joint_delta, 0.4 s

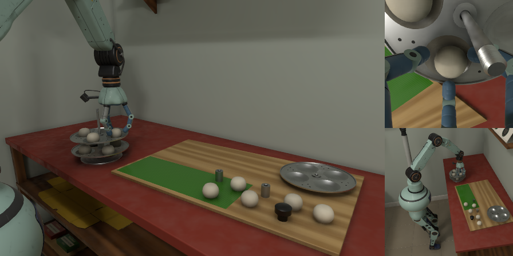R joints -28 38 95 -3 42 7, 465 254 106, -1 0 -100, 92 40 -1, 50, tips 0 -33 146, 28 16 146, -28 16 146. Torso joints 312. Base. Camera -65 -573 362, 72 64 -26, 66 -75 -1

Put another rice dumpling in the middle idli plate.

R546439546506511489504t500498500i502501500m498501500
